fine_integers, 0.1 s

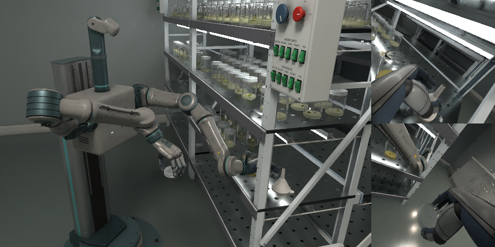R 443 -86 163, 0 0 -100, 99 13 0, 56, tips 15 12 123, 21 84 123, 3 82 123, -12 73 119, -27 76 107. L 772 219 87, 93 15 -34, 16 -99 0, 36, tips 15 -23 122, 21 -73 123, 4 -73 123, -12 -74 119, -28 -76 108. Camera 940 -923 729, -43 83 -36, 88 47 0
44332,-8570,16302,20699,23628,-93,5565,1512,1240,12290,2050,8446,12279,319,8166,12347,-1208,7285,11926,-2748,7557,10744,77221,21907,8702,-24885,-1941,-17551,3557,1524,-2261,12164,2124,-7297,12296,393,-7339,12302,-1228,-7369,11915,-2780,-7564,10754

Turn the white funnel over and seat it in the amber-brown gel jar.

44347,-8556,16328,20700,23626,-91,4060,1535,4720,11099,1962,5611,11960,484,6654,12033,-1228,7028,11864,-2745,7554,10745,77323,22196,8706,-24882,-1936,-17557,3599,1526,-2250,12174,2129,-7319,12299,395,-7361,12264,-1234,-7385,11894,-2788,-7561,10794
